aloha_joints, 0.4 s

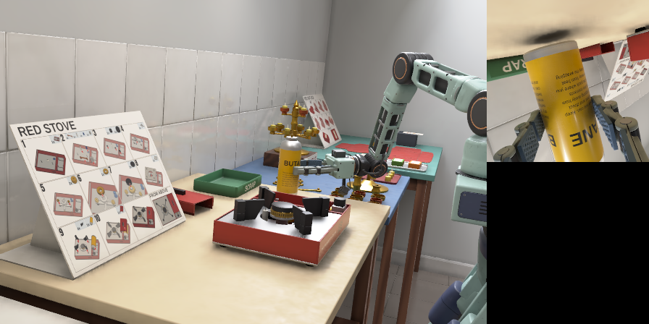R joints 49 71 -2 89 90 89 18, 564 -213 917, 77 64 -5, -64 76 -4, 65. Torso joints 383. Base. Camera 110 1331 1236, 37 -91 -19, -92 -39 8
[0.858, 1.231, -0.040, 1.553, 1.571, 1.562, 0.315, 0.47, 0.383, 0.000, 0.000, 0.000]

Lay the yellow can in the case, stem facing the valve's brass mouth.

[0.741, 0.963, -0.140, 1.760, 1.544, 1.407, 0.024, 0.38, 0.384, 0.000, 0.000, 0.000]
